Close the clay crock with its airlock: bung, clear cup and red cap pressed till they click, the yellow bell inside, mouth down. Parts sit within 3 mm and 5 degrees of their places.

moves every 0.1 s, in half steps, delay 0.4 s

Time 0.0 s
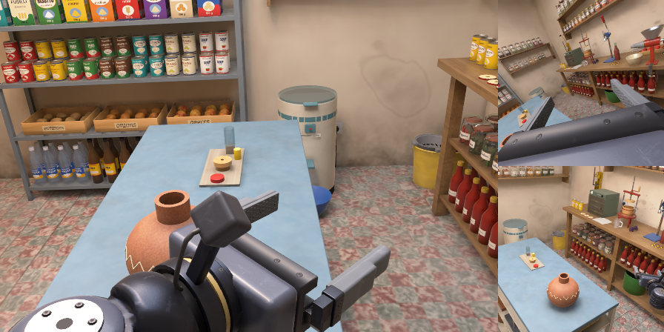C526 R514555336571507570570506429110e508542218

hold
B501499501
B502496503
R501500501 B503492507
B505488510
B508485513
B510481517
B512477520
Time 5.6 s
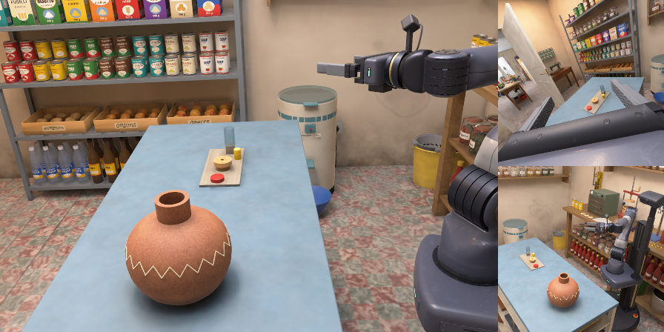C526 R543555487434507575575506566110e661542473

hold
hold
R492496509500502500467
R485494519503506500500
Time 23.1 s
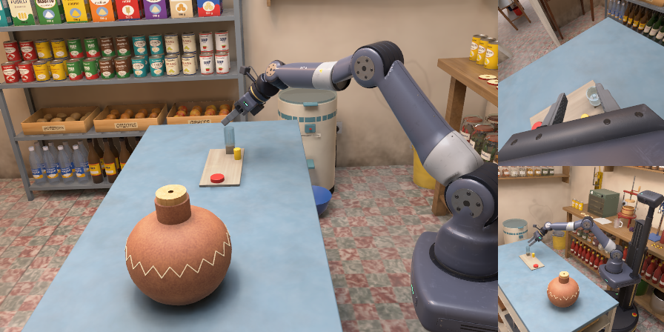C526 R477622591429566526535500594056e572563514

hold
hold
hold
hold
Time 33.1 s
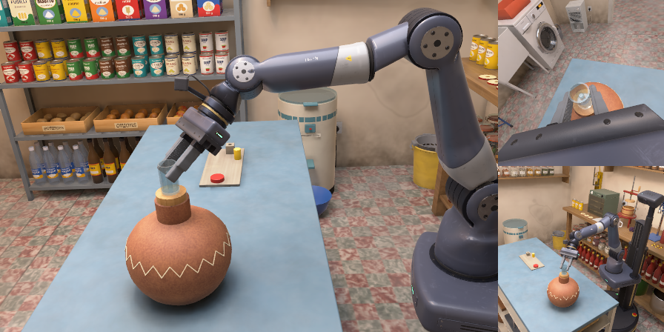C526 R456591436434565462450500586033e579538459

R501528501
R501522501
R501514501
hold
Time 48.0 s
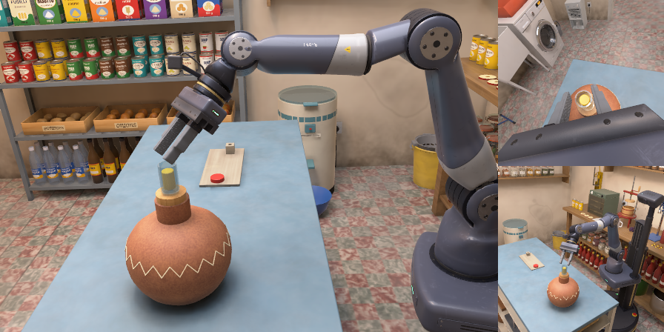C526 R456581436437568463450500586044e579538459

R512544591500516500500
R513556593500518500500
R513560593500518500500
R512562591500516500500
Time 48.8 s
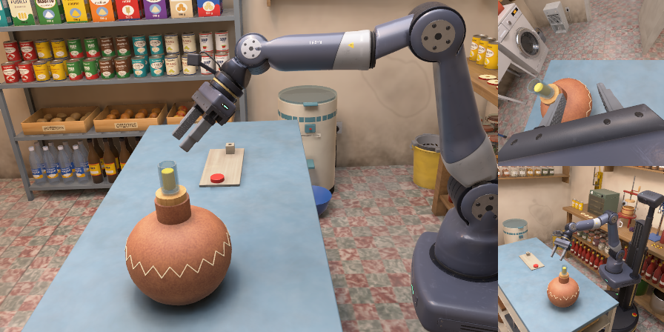C526 R460587463432568474465501594062e584536466

R513564590501516499500
R511562589501516499500
R512562591500518500500
R512562591500518500500
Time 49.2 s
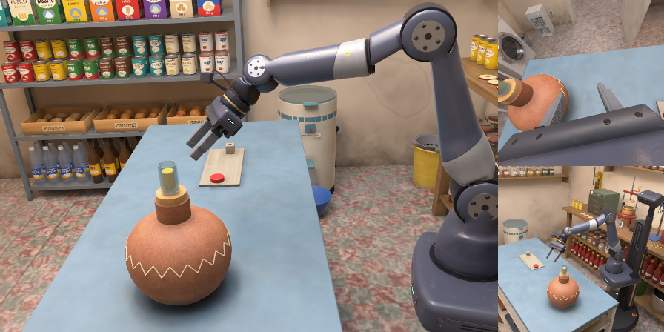C526 R462602485429568484479500598062e582538471

R513562590500516500500
R512560591500516500500
R513558593500516500500
R513554593503516500500
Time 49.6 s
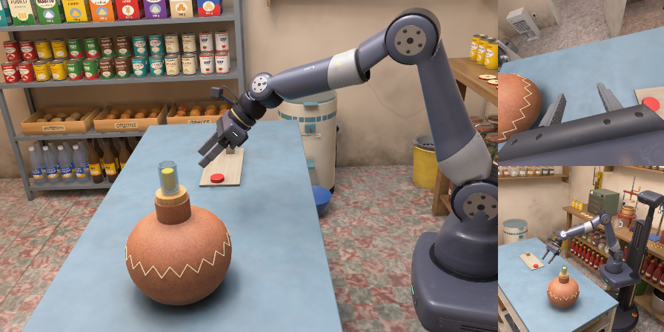C526 R465616506428569493491500600062e578541477

R512552591503516500500
R511544583500514500500
R510532569500512500500
R508520548
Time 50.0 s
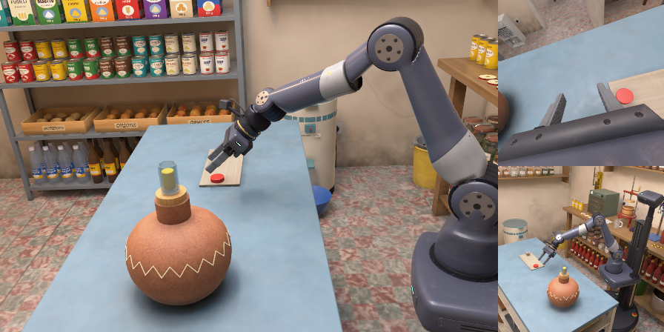C526 R467630526427569501503501600062e573546487

R506510527500504500500
R503502511
hold
hold
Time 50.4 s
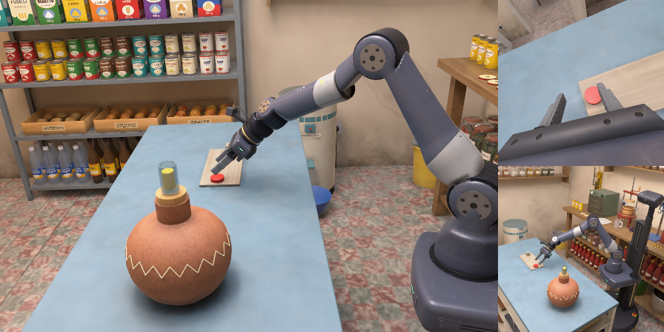C526 R469640544428569510513500599062e569553496

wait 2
R501498499
R500498497
hold
R501498499
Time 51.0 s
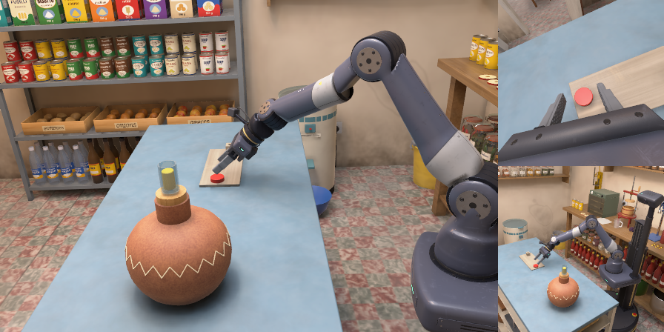C526 R470642548428569511515500599062e568554498

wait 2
R497506500
R492516500
R492526500
R493528502
R497526500
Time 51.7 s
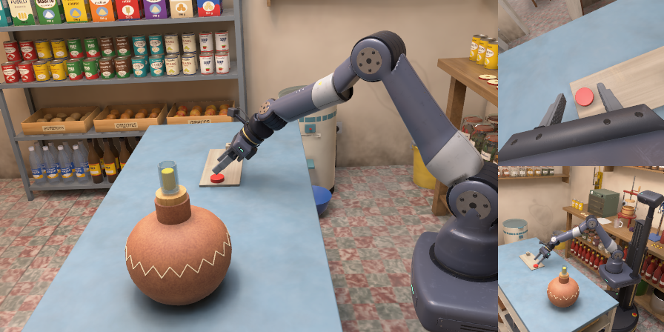C526 R470642547428569511515500599062e568554497

R500520500
R501510499
hold
hold
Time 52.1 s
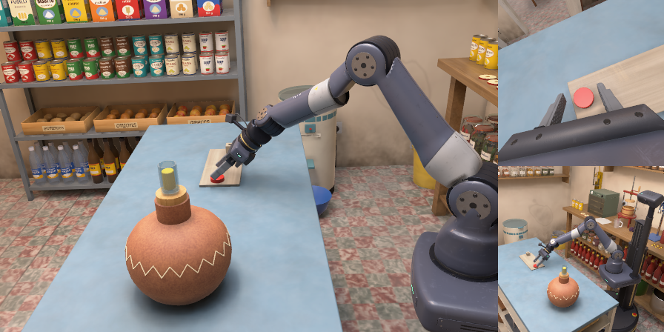C526 R468646548428569511515500599062e565557499

R503498500501500501467
hold
hold
R500498500
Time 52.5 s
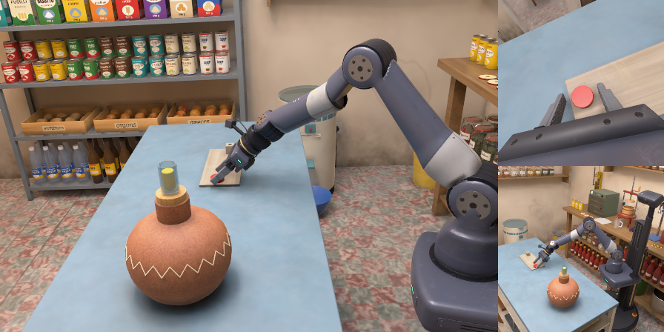C526 R468650547428569511515500599062e564559500

hold
hold
hold
hold
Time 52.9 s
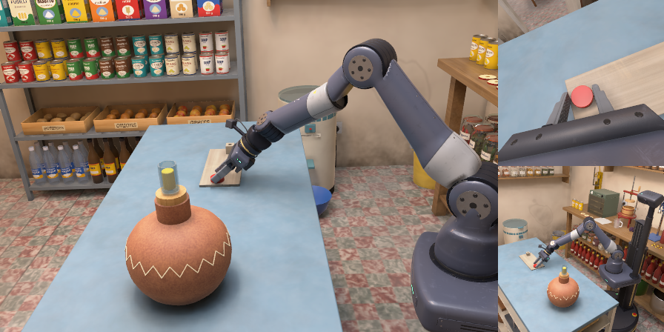C526 R468650548428569511515500599044e564558500

R501488499
R503476497
R502458486500498500500
R503444470500496500500
R502434448500492500500
R501430431500488500500
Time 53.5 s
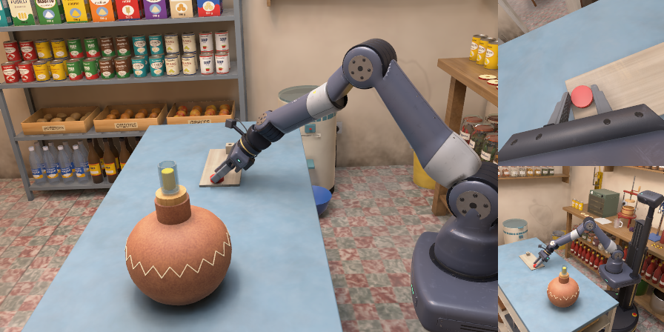C526 R467649548428569511515500599040e565558499

R500432419500486500500
R503436413499486499500
R501436409499484499500
R500438411500484500500
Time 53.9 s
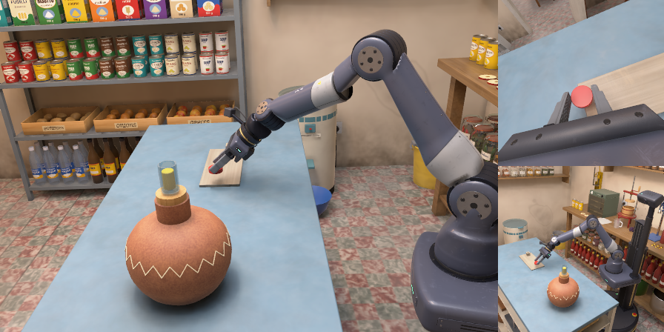C526 R467638541428569509512500599040e569552494

R500438411500482500500
R501438409500482500500
R501438409499482501500
R501438409499482501500
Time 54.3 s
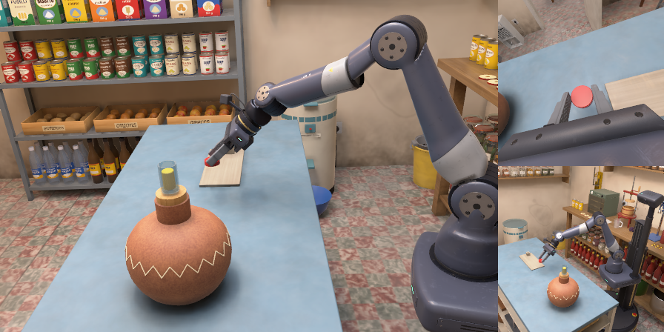C526 R467624522428569501501500600040e575544484

R503438411500482500500
R501438409500482500500
R501440412500482500500
R500438411499480501500
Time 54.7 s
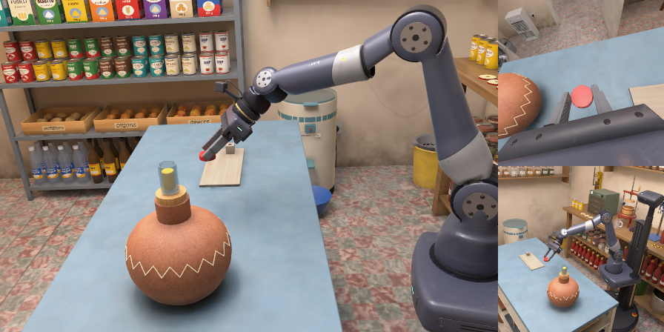C526 R467610502428569492488499599040e582538475

R501440409499480501500
R501444406499480499500
R501450406500480500500
R503456408499480501500
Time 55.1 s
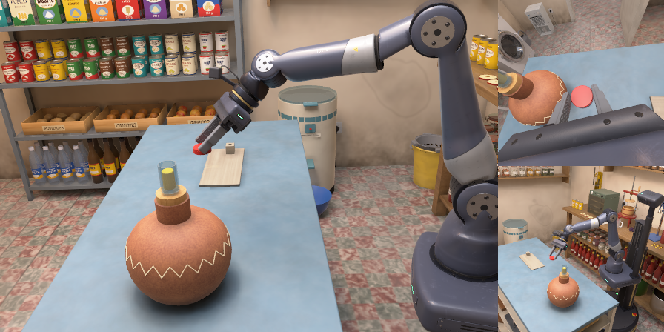C526 R467597483430569482475499597040e587535469

R503466416499482501500
R501478431500486500500
R500490452500490500500
R501496472499494499500
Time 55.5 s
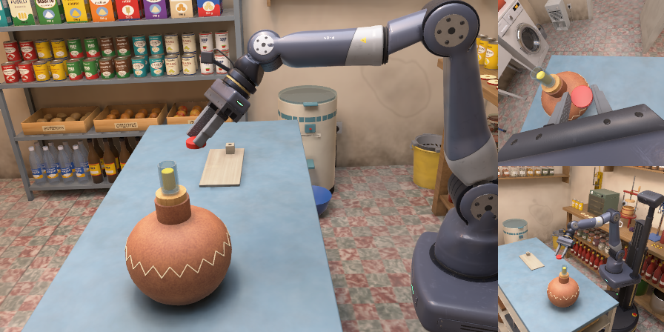C526 R467586465433569473462499593040e589534464

R502498489
R501498499
hold
hold
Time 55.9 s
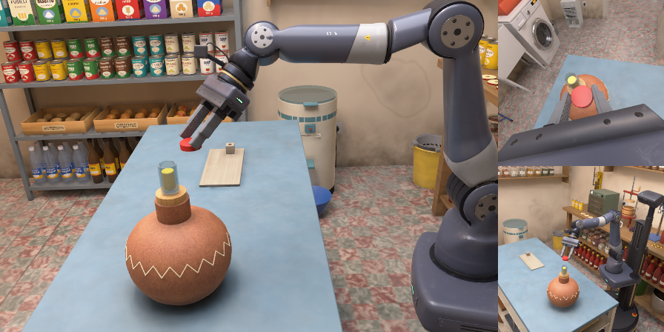C526 R467580446436569465451499587040e589534461

hold
hold
R503498503
R502498504
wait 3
R494498492
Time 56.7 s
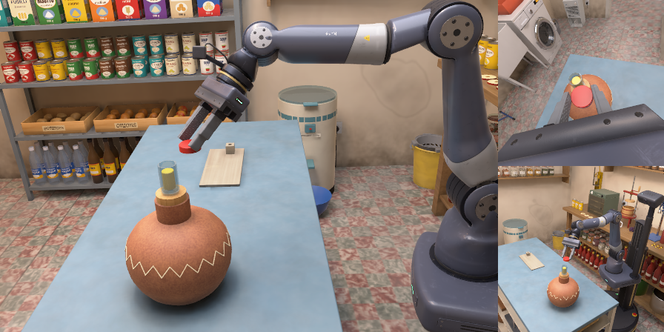C526 R467580445437569464450500587040e589534461

R485500484500498503500
R476500473
R472500469500500500500
R469502472
R473504476
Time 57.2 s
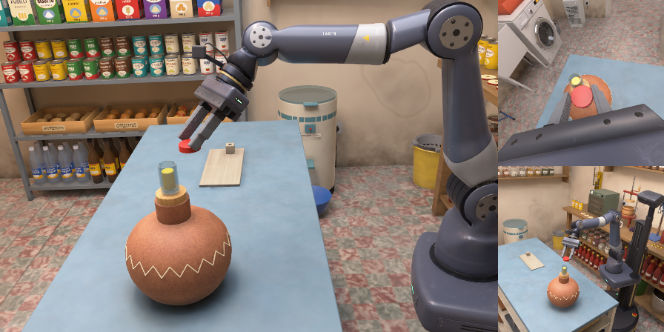C526 R466580445437569464450500587040e588535461

R482502484
R490504493
R496504499
R500506500
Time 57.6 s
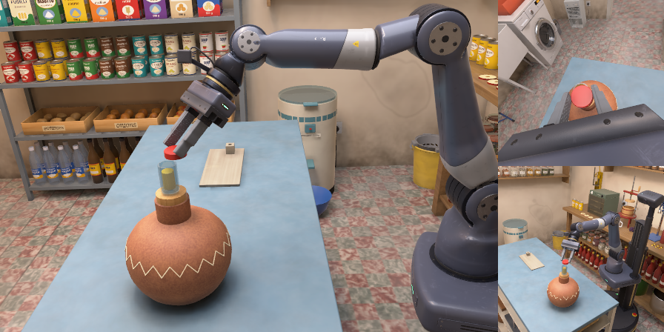C526 R460580438437569464450499586040e582537460

R503506500
R504506501
R503504503
R501504501
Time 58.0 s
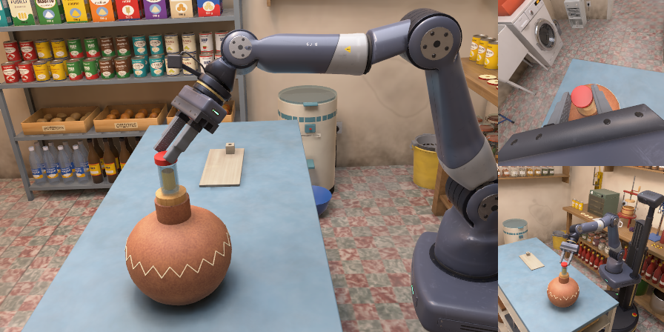C526 R456582436437569464450499586040e579538459

R501504501
R501504501
hold
hold
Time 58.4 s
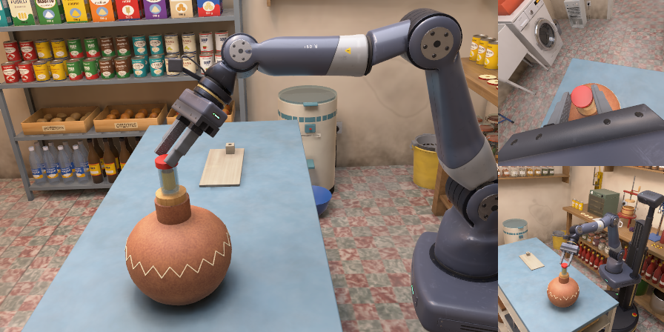C526 R456583436437569464450499586040e579538459

hold
R503506500
R503512500
R501510501
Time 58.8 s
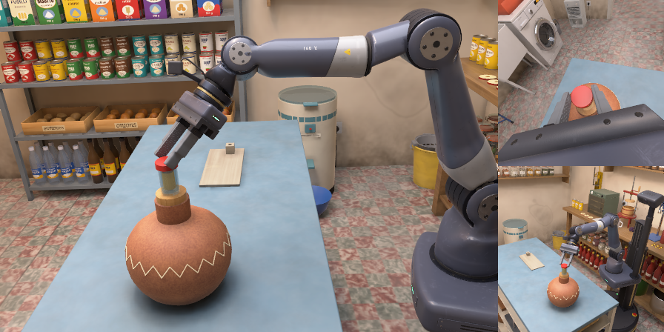C526 R456584436437569464450499586040e579538459

R501514501
R501518501
R501518501
R501520501
hold
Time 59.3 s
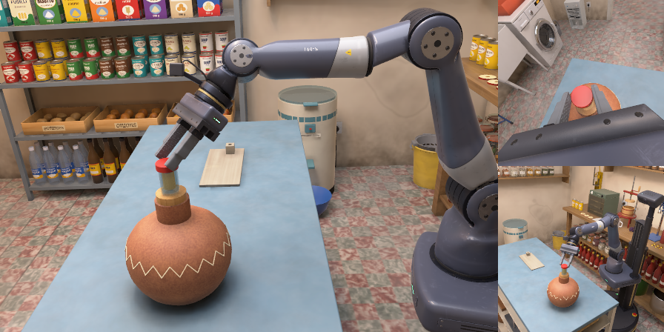C526 R456585436436568464450499586040e579538459

R501516501
R501512501
R501510501
hold
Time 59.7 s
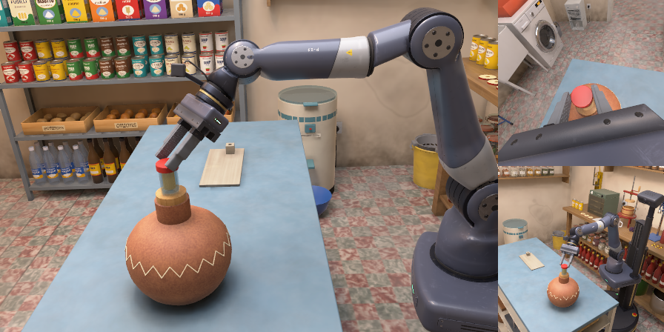C526 R457585436436567463450499586040e579538459

hold
R501506501500500497509
R501504501
R501500501501500499509
R501496501
